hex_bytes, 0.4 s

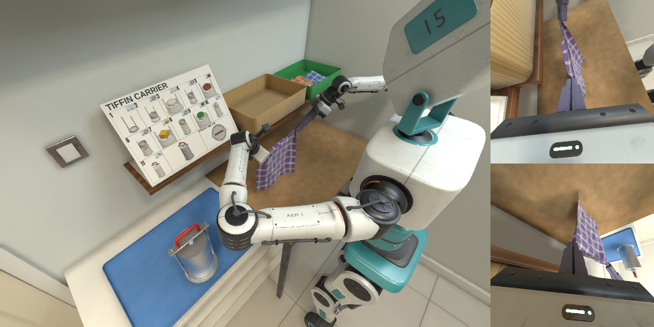R 222 627 896, -62 79 -5, -3 -9 -100, 2. L 51 628 717, 33 74 58, 69 24 -69, 2. Base. Camera 900, -3 69 73, 100 5 0

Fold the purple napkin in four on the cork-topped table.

9B791182E7D182982DFA27979F28837787F4798FA1800800800
